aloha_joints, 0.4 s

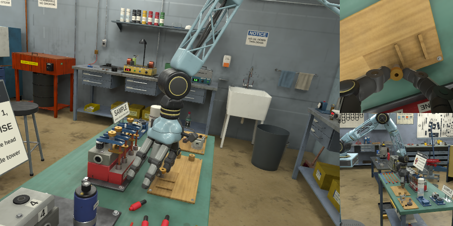R joints 17 52 23 112 -46 26 -36, 658 12 32, 0 0 -100, 23 97 0, 17, tips 0 -21 175, 30 113 167, 0 19 177, -30 112 167. Torso joints 566. Camera 392 674 415, 36 -89 -27, -91 -40 12
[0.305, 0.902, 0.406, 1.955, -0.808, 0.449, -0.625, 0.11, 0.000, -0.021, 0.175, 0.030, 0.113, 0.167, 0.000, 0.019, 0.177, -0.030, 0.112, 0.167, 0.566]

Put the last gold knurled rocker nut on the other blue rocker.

[0.323, 0.873, 0.430, 1.965, -0.789, 0.473, -0.642, 0.02, 0.000, -0.009, 0.170, 0.030, 0.101, 0.174, 0.000, 0.000, 0.170, -0.030, 0.098, 0.175, 0.566]
